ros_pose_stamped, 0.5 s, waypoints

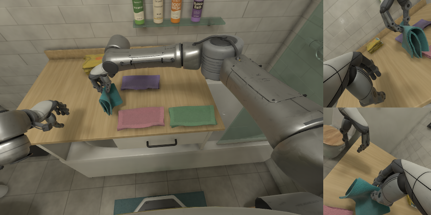R 628 219 1031, 0 0 -100, 21 98 0, 6, tips 17 41 134, 25 62 135, 7 63 136, -11 57 132. L 508 389 992, 17 0 -98, -98 0 -17, 40, tips 14 -23 134, 25 -78 135, 7 -78 135, -11 -79 132. Base. Head -5 52. Camera 131 -2 1514, 61 -5 -79, -8 -100 0
right_pose: {position: {x: 0.6285, y: 0.2187, z: 1.0308}, orientation: {x: -0.106, y: -0.994, z: 0.001, w: 0.001}}
right_gripper: {position: 0.0056}
right_thumb: {thumb_x: 0.0169, thumb_y: 0.0406, thumb_z: 0.1341}
right_index: {index_x: 0.0249, index_y: 0.0619, index_z: 0.1354}
right_middle: {middle_x: 0.0067, middle_y: 0.0629, middle_z: 0.1360}
right_ring: {ring_x: -0.0111, ring_y: 0.0568, ring_z: 0.1318}
left_pose: {position: {x: 0.5081, y: 0.3894, z: 0.9923}, orientation: {x: -0.705, y: 0.704, z: -0.063, w: 0.061}}
left_gripper: {position: 0.0396}
left_thumb: {thumb_x: 0.0140, thumb_y: -0.0226, thumb_z: 0.1340}
left_index: {index_x: 0.0247, index_y: -0.0785, index_z: 0.1353}
left_middle: {middle_x: 0.0068, middle_y: -0.0783, middle_z: 0.1354}
left_ring: {ring_x: -0.0114, ring_y: -0.0794, ring_z: 0.1317}
base: {forward: 0.0000, left: 0.0000, turn_left: 0.000}
head: {pan: -0.085, tilt: 0.908}

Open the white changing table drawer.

right_pose: {position: {x: 0.6272, y: 0.2165, z: 1.0324}, orientation: {x: -0.105, y: -0.994, z: 0.001, w: 0.000}}
right_gripper: {position: 0.0000}
right_thumb: {thumb_x: 0.0179, thumb_y: 0.0547, thumb_z: 0.1291}
right_index: {index_x: 0.0235, index_y: 0.0537, index_z: 0.1324}
right_middle: {middle_x: 0.0066, middle_y: 0.0586, middle_z: 0.1338}
right_ring: {ring_x: -0.0111, ring_y: 0.0567, ring_z: 0.1311}
left_pose: {position: {x: 0.5064, y: 0.3870, z: 0.9942}, orientation: {x: -0.705, y: 0.704, z: -0.063, w: 0.061}}
left_gripper: {position: 0.0393}
left_thumb: {thumb_x: 0.0136, thumb_y: -0.0224, thumb_z: 0.1340}
left_index: {index_x: 0.0247, index_y: -0.0782, index_z: 0.1353}
